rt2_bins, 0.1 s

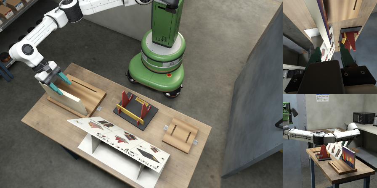R 914 -130 231, 3 57 -82, -100 5 0, 53. Base. Camera 1237 434 1090, -45 -23 -87, -43 90 -1

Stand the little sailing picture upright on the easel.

0 130 121 127 128 128 128 104 128 128 128
